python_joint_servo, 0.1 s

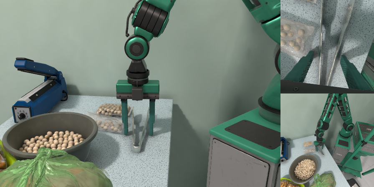R joints -30 32 30 125 18 25 89, 546 309 16, 0 0 -100, -65 -76 0, 70. Camera -93 787 439, 75 -57 -35, -61 -79 -1
arm.servo_j([-0.526, 0.550, 0.527, 2.187, 0.306, 0.443, 1.557])
arm.gripper.move(0.070)

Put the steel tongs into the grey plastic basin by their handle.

arm.servo_j([-0.527, 0.553, 0.526, 2.186, 0.306, 0.442, 1.557])
arm.gripper.move(0.030)
